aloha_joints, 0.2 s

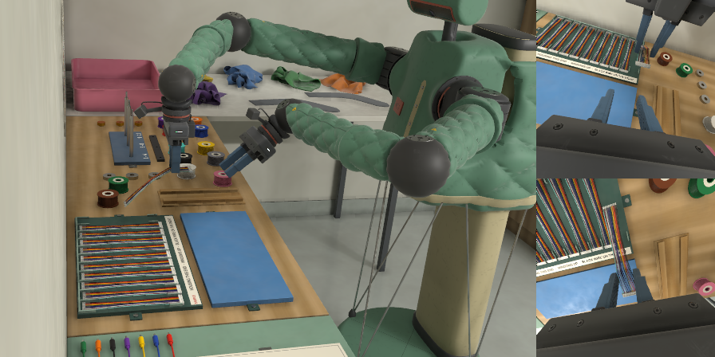R joints 101 11 -100 80 -79 84 -112, 837 137 935, 0 0 -100, -1 -100 0, 26. L joints 95 50 -99 134 37 -84 93, 707 156 932, 76 5 -64, 6 -100 -1, 40. Torso joints 553. Base. Camera 1078 1687 1545, -28 -89 -37, -96 26 9
[1.652, 0.869, -1.733, 2.334, 0.652, -1.474, 1.616, 0.36, 1.756, 0.191, -1.744, 1.390, -1.372, 1.469, -1.954, 0.24, 0.553, 0.000, 0.000, 0.000]

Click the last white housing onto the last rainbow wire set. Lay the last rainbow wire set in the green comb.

[1.653, 0.932, -1.749, 2.345, 0.638, -1.416, 1.578, 0.41, 1.725, 0.146, -1.750, 1.238, -1.384, 1.469, -2.041, 0.00, 0.557, 0.000, 0.000, 0.000]
